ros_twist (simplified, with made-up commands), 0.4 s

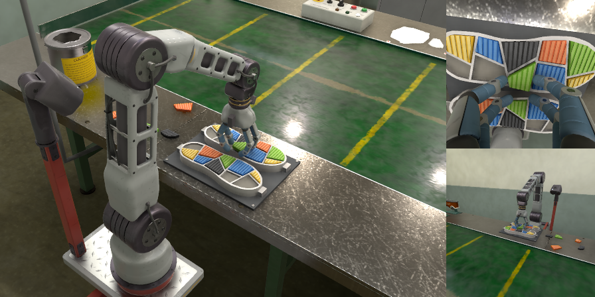R 698 -29 54, 0 0 -100, 13 -99 0, 41, tips 18 -29 147, 18 28 146, -18 22 145, -18 -22 145. Camera -170 -614 879, 63 46 -62, 60 -80 2

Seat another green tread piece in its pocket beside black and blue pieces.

twist: {linear: {x: 0.000, y: 0.000, z: 0.021}, angular: {x: 0.00, y: 0.00, z: 0.00}}
gripper: {position: 0.048}
thumb: {thumb_x: 0.000, thumb_y: -0.006, thumb_z: 0.000}
index: {index_x: 0.000, index_y: 0.004, index_z: 0.000}
middle: {middle_x: 0.000, middle_y: 0.019, middle_z: 0.003}
ring: {ring_x: 0.000, ring_y: -0.019, ring_z: 0.003}
